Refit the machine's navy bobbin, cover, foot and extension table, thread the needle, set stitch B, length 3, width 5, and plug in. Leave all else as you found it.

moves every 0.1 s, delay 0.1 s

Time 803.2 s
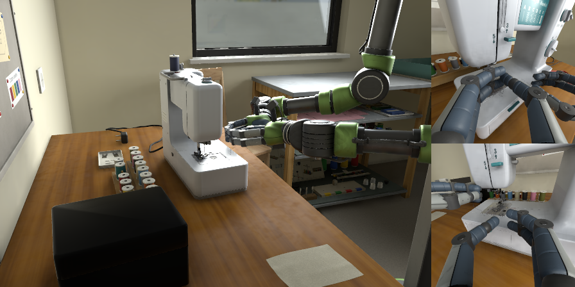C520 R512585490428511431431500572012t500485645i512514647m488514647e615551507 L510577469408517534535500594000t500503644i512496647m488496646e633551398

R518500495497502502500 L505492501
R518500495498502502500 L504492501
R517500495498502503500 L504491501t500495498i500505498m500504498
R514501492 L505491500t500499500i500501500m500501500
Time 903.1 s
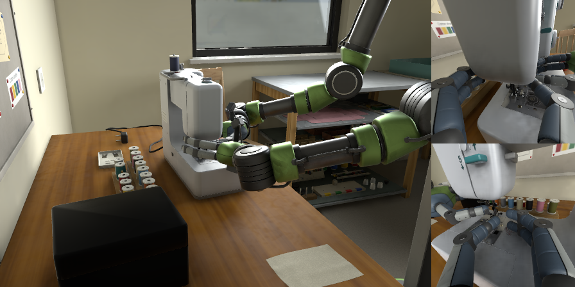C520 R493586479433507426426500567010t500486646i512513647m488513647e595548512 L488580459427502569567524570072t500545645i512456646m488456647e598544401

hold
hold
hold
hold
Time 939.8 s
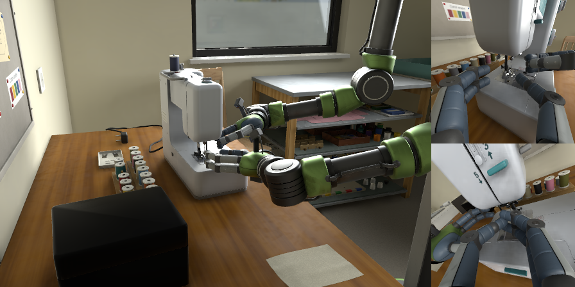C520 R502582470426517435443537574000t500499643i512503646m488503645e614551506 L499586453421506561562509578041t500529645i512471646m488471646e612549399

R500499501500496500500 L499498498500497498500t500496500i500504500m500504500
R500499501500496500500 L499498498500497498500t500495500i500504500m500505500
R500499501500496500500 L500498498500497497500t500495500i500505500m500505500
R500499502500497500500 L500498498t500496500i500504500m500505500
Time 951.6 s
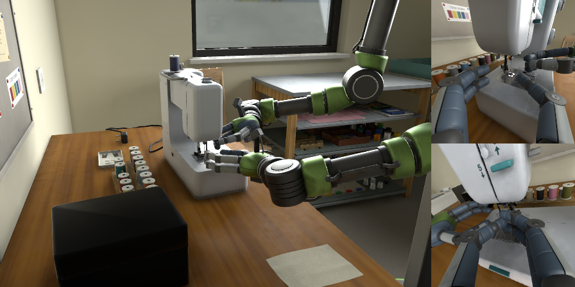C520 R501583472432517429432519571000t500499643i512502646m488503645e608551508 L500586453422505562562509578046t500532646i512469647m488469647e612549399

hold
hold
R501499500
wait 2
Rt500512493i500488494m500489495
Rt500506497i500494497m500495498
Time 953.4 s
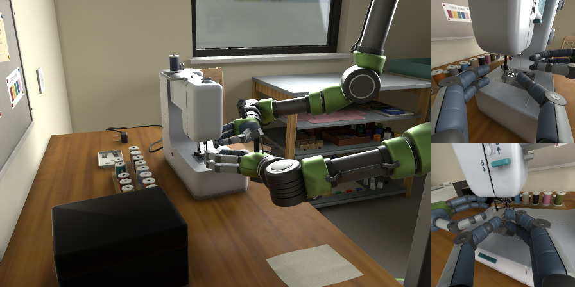C520 R502585477432512428428506569007t500488645i512511647m488511647e606551509 L500586453422505562562509578046t500532646i512469647m488469647e612549399

R492503510501498506500
R492503510501498505500m500501500
R495501507500499504500
R497500504
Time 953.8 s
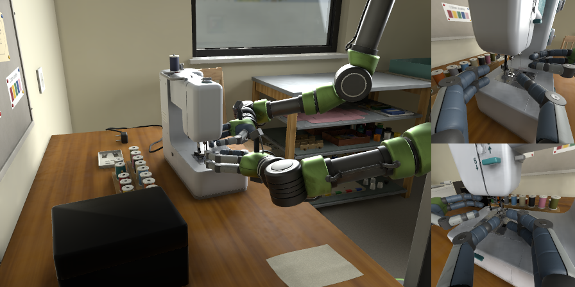C520 R499586481433509426426501567011t500486645i512513647m488513647e601550511 L500586453422505562562509578046t500532646i512469647m488469647e612549399

R500499501500500501500 L501499500
hold
hold
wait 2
R504499506500501500500 L503499505502495496500t500498500i500502500m500501500
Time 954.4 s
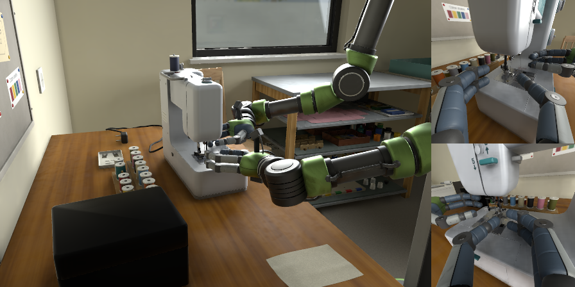C520 R498586481433508426426500567011t500486645i512514647m488513647e600550511 L500586454422505562562509578046t500532646i512469647m488469647e612549399

R509499512t500499500m500501500 L505499509504490493500t500494499i500504499m500504499
R513498517501502499500 L508498513505486490500t500499500i500501500m500501500
R514498519501502499500t500499500i500501500 L509498514506484489500t500496500i500503500m500503500
R514497520501502499500m500501500 L509498515506484488500
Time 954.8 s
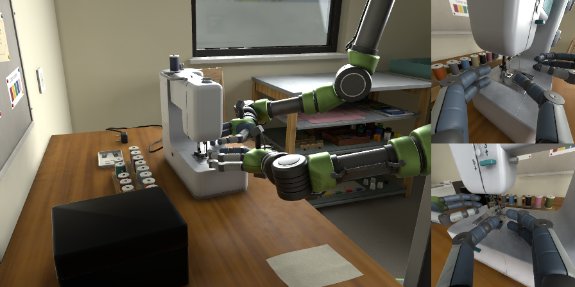C520 R501586485432509427427500568012t500485646i512514647m488514647e602550511 L501586456416509554554502584041t500529645i512471646m488471646e617550399

R514498520501502500500 L509498515506484488500t500495500i500505500m500504500
R513498517501502500500 L506498515506485489500t500496500i500505500m500504500
R511498515 L504498514506486490500t500496500i500505500m500504500
R510498513500502500500 L501497515505488491500t500497500i500504500m500504500
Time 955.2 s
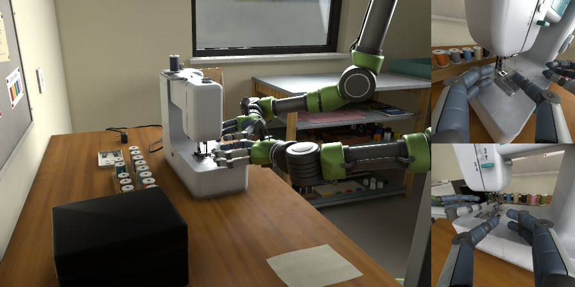C520 R505585491431510429428500570013t500484646i512514647m488515647e605550511 L502586461410517540539491592031t500524645i512476646m488475646e625551400

R509498511 L501498515505488491500t500496500i500505500m500504500
R507498508 L500497515505489492500m500504500
L499498516505489492500i500503500m500504500
L494498517505491492500t500498500m500501500
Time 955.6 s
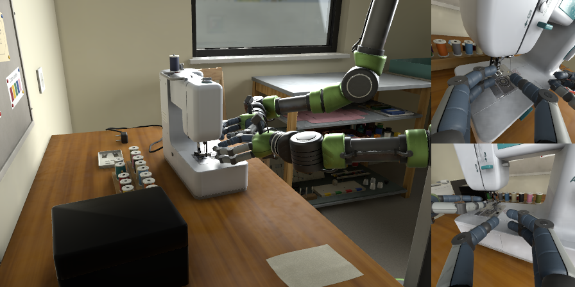C520 R507585494430510430429500571013t500484646i512514647m488515647e608551511 L502585465408524529526483595023t500520645i512481646m488479646e626551400

L488498517505493493500t500494498i500504499m500503499
L487499515503495495500t500499500i500501500m500501500
L488499512
L492499510t500503501
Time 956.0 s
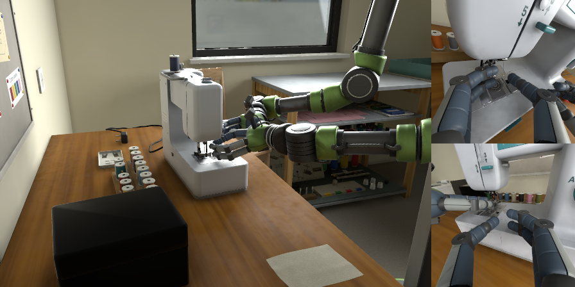C520 R507585495430510430429500571013t500484646i512514647m488515647e608551511 L499585470407530523517477596017t500517645i512483646m488482646e623550403

R501499499 L494499509
L496499508i500499500
L497499508m500499500
L498499508t500497499i500502500m500502500
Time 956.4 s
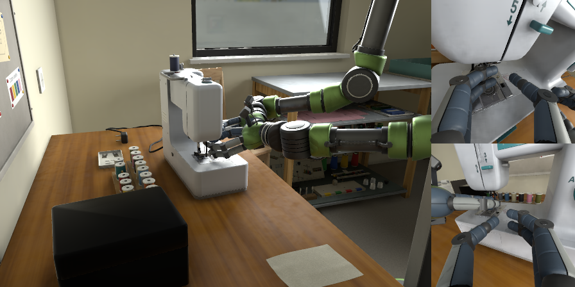C520 R507585494430510430429500571013t500484646i512514647m488515647e608551511 L497585473407530523516477596020t500519645i512483646m488481646e620550405

L499499508t500498500i500502500
L501499507500501500500i500501500m500501500
L503500504499502501500t500495499i500503499m500503499
L504500502498503502500t500500501i500501500m500500501
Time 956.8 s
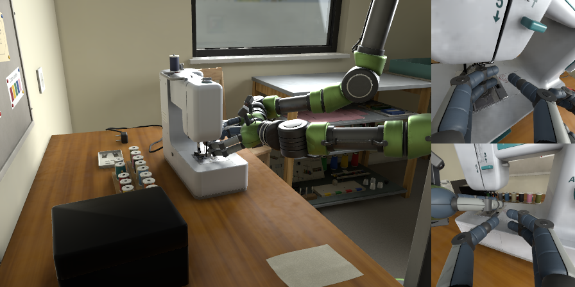C520 R507585494430510430429500571013t500484646i512514647m488515647e608551511 L496585476408530523516477596016t500517645i512484646m488483646e618549406

L504500501497503502500t500497499i500503499m500502499
L504500501497503504500t500499501i500502501m500502501
L505500500496504505500t500499500i500500501m500501500
L506501500496504506500t500496498i500502499m500503499
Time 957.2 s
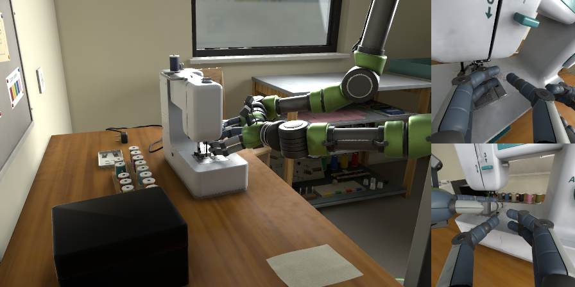C520 R507585494430510430429500571013t500484646i512514647m488515647e608551511 L497585476407529525520481596012t500514645i512486646m488485646e619550406

L507501499496505506500t500497500i500504500m500505500
L506500499496504505500m500504500
L505500498497504505500t500498502i500503501m500503501
L504500498498503505500t500496500i500505500m500504500
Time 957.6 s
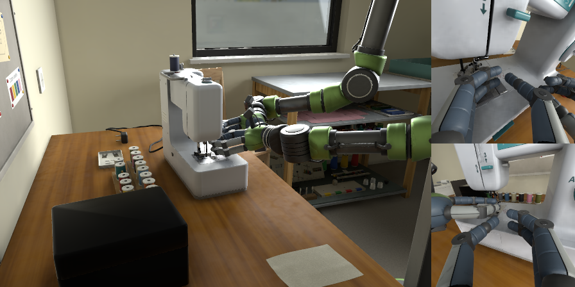C520 R507585494430510430429500571013t500484646i512514647m488515647e608551511 L499586476407524528526486596005t500511645i512489647m488489646e619550405

L503500498498502504500t500495500i500505500m500504500
Lt500495500i500505500m500505500
Lm500505500
Lt500497499i500503499m500502499
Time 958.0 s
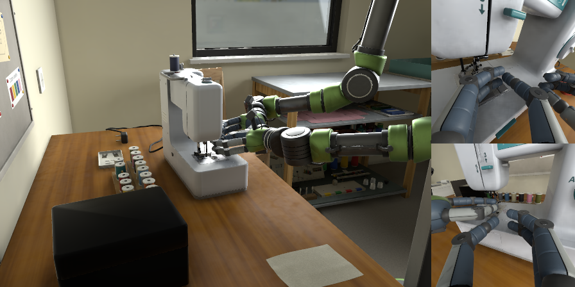C520 R507585494430510430429500571013t500484646i512514647m488515647e608551511 L500586476407521530528489595000t500506646i512494647m488493647e620550405

L501499499t500494497i500505498m500504498
Lt500493497i500507498m500505498
Li500505498m500504499
Lt500498499i500502499m500501500
Lt500497498i500503498m500502499
Lt500495498i500505498m500504499
Lt500493497i500506498m500505498
Lm500505498
Lt500495498i500504498m500503498
Rt500499500i500501500 L502499499500501501500t500496498m500503499
R500500497 L504497496499503502500
R499500494t500499500i500501500m500501500 L507495493497505504500t500495498i500505498
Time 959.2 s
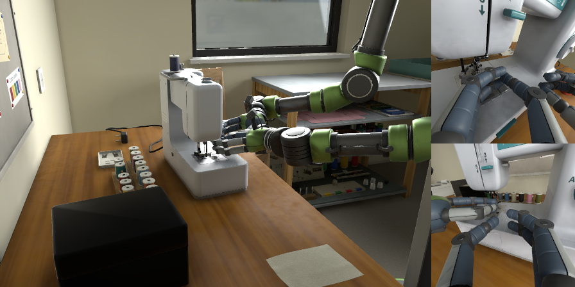C520 R507585494430510430429500571014t500484646i512515647m488515647e608551511 L500586476407521530529490595000t500504645i512496646m488496646e620550404

R499501491t500499500 L509493490496507505500m500504498
R499500490t500499500i500501500m500502500 L510493489495508505500
R499501489t500499500 L510493489496509505500t500496498i500504498m500503498
R498501490499501501500t500499500i500502500 L509493490497509504500m500503499
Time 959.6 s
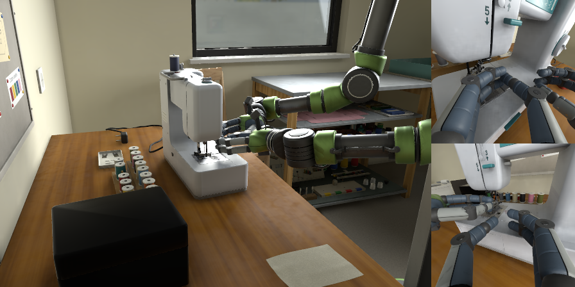C520 R507585492430510430429500571016t500483646i512516647m488516647e608551510 L502584473408518536536495593000t500504645i512496646m488496646e622550403

R498501490t500499500m500501500 L509493491497510503500t500495498
R499501490 L509493492498510503500i500505498m500504499
L507495494498507502500
Lt500497499i500503499m500502499
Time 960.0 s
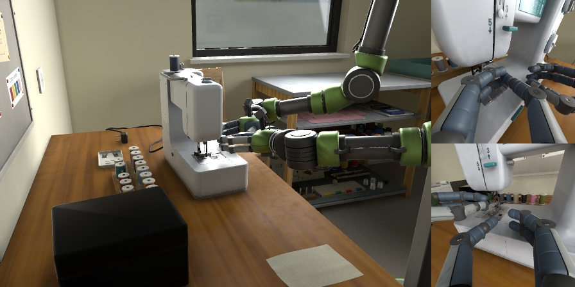C520 R506586489429509430430500571018t500482646i512517647m488517647e608551510 L505582471412516545545499589000t500504645i512496646m488496646e624551401

R501499498 L502498498t500499500i500501500m500500499
L501499499t500499500m500500499
Lm500501500
Li500502499m500501500
Lt500499499
Li500501499
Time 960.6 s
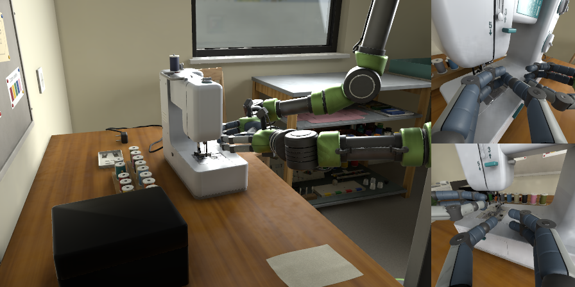C520 R506586488429509430430500571018t500482646i512517647m488517647e608551510 L505581470413515547547500588000t500504645i512496647m488495646e624551401

hold
Li500502499m500502499
Lt500498499
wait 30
R506499498 L503497499500501500500
R510499497500501501500 L505495499
R515499496 L507493498500502499500
R517498496499502501500 L508492498500502499500
R517498496499502501500 L508492498499502499500
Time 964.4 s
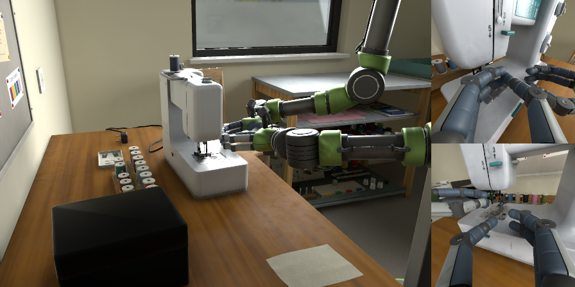C520 R508586488428508431430500572018t500482646i512517647m488517647e611551509 L506580470414516548548500588000t500504645i512496647m488495646e625551400

R517498495499502501500 L507492499499502499500
R513498494498502501500 L506492499500503499500
R511499492498502500500t500499500m500501500 L505492499500504500500
R508499491497502499500 L505492498500505500500
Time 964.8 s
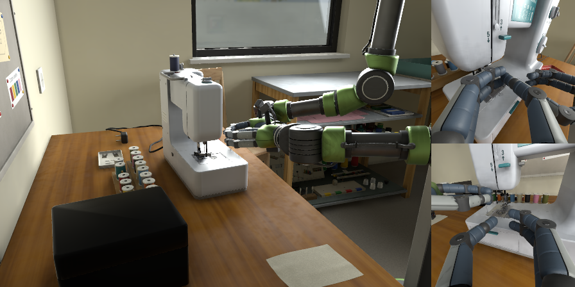C520 R513585486427507432432500573018t500482646i512517647m488517647e616551506 L508578470415517550551500586000t500504645i512496647m488495646e627551400

R507499490497502499500i500501500 L505492498500505500500
R507499489496502499500 L505492498500505500500
R507499489496502499500t500499500m500501500 L505492498500505500500t500497499i500503499m500503499
R507499489496502499500 L505492498500505500500t500494497i500506497m500505498
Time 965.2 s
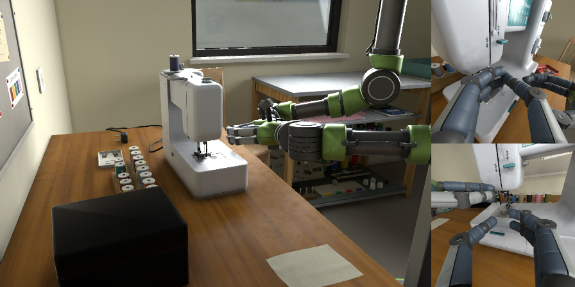C520 R515585484425506434434503575020t500481646i512518647m488518647e620551505 L509576470418517554555500584000t500504645i512496647m488495646e627551399

R506498490 L505492498500505500500t500493497
R504498493498501500500 Lt500494497i500505498
R503499496 Li500505498m500505498
hold
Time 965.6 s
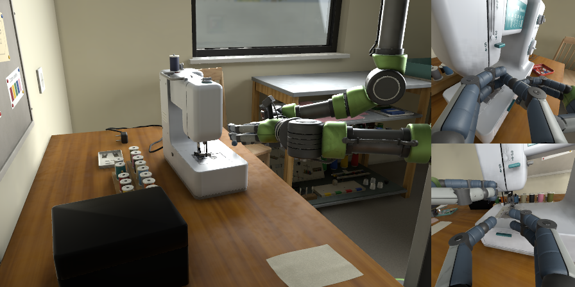C520 R516585480424504435435506576021t500480646i512518647m488519647e623551504 L511574469421517558559500581000t500503644i512496646m488496646e627551399

hold
hold
Lm500504498
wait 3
R499498508501499500500t500501500i500499500m500499500 L502500502501497501500
R496497516502499500500 L503501503501495502500
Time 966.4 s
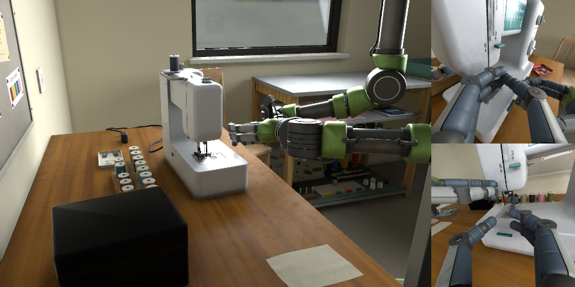C520 R516585480424504435435507576021t500480646i512518647m488519647e623551504 L511574469421517558559500581000t500503644i512496646m488496646e627551399

R494495523503498501500t500505499i500496499m500497499 L504502504501492502500t500497499i500503499m500502499
R493495526503498501500t500503500i500498500m500497500 L503502504501491502500t500503500i500498500m500498500
R492495527503497501500t500505499i500496499m500496499 L504503505501491502500t500507501i500494500m500495501
R493495527503497501500t500501500i500499500m500498500 L504503505501491502500i500495500
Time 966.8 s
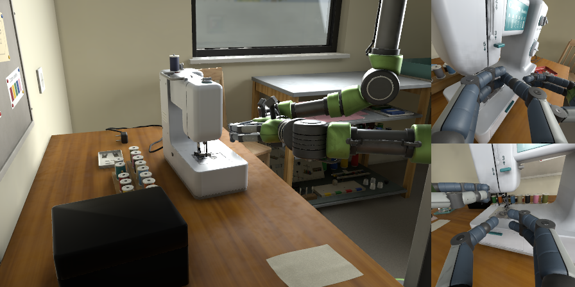C520 R515584487426505433434504575015t500484645i512516647m488516646e619551505 L511574470416515552553500585000t500505645i512495646m488495646e629551399

R492495527504497501500t500503499i500497499m500498499 L504506506501492502500t500506501i500494501m500495501
R493495526504498501500t500499500i500500501m500500501 L504509508501493502500t500504500i500496500m500496500
R495496519i500501500 L505512509501494502500t500503500i500497500m500497500
L505513510501495502500t500503500i500497500m500497500
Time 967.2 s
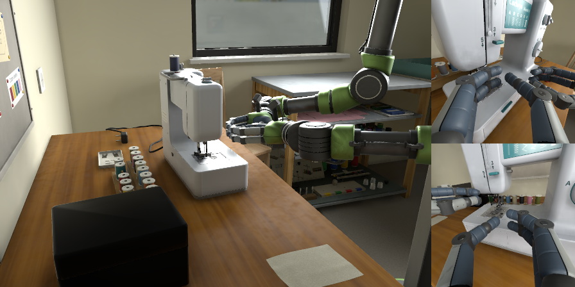C520 R512583495427506432432501573011t500486645i512514646m488514646e613551508 L512576472412513546546500589005t500511645i512490647m488490647e631551398

R499498504 L505514510501495502500
L506514511501495502500
L507514511500495501500
R501499500 L509513512500495500500
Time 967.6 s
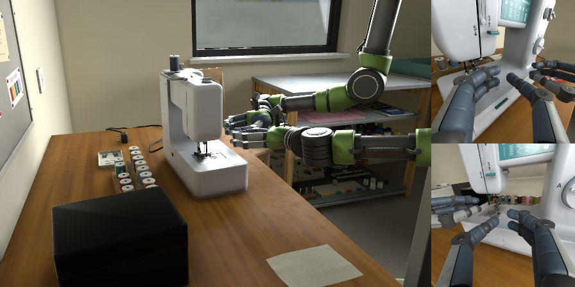C520 R512582497428507431431500573013t500484645i512515646m488515647e612551509 L513581476409510540540500592010t500514645i512487647m488487647e631551399

L510512512500495499500
L512511512500495498500
L513508510
L514505509499498498500
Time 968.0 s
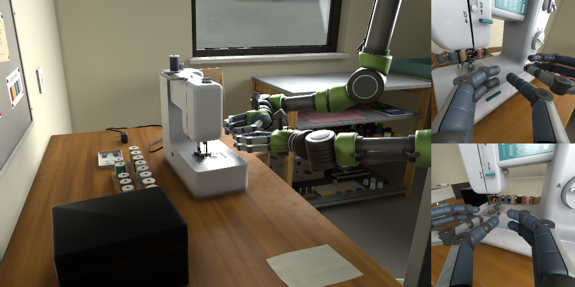C520 R512582497428507431431500573013t500484645i512515646m488515647e612551509 L516585479407511535535500594010t500514646i512487647m488487647e631551399

R501499500 L515503507
L515502507
L515502505
L514503504
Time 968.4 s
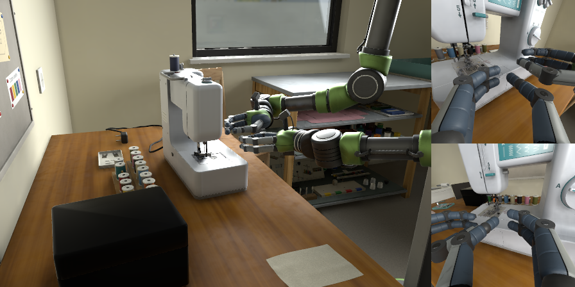C520 R512582498428507431431500573013t500484645i512515646m488515647e612551509 L520586482407513534534500594010t500514646i512487647m488487647e633551398

L514504503
Ri500499500 L514504501
R501498500 L515501492
R501498499 L513497481t500501500i500499500m500499500
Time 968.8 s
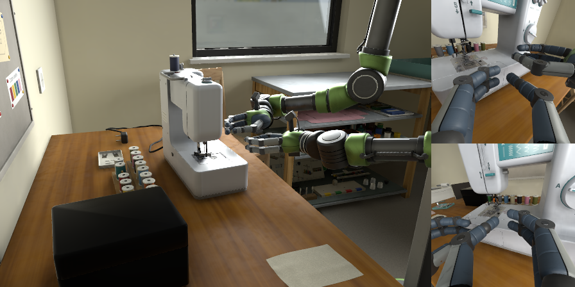C520 R512582498428507431431500573013t500484645i512515646m488515647e612551509 L525587483407513534534500594010t500514646i512487647m488487647e634551397

R504499497 L506494473
R508499493499500501500 L497493470t500501500m500498500
R511500491499501501500 L489491471500500500500i500499500m500499500
R512500490 L485492473
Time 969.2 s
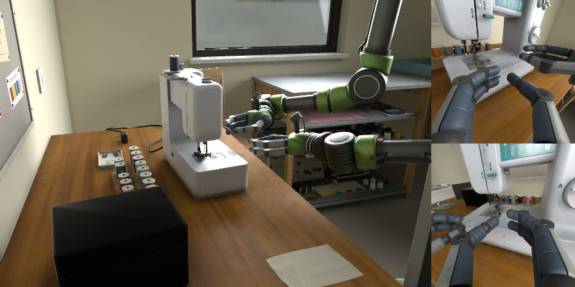C520 R513582497428507431431500573013t500484645i512514646m488515647e613551509 L526586475407513534534500594012t500515646i512486647m488486647e639551394

R512500490499502502500 L482493479
R512500490 L480495486
R512500490499502502500 L478496491
R512500490 L478498493
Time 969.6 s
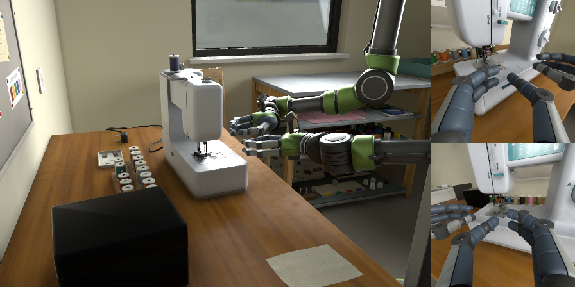C520 R516582494426505433433500574013t500484645i512514646m488515647e617551506 L520584469407513534534500594013t500515646i512485647m488486647e639551394

R509500492499501501500 L477499494
R506500495 L478498495
L484499496
hold
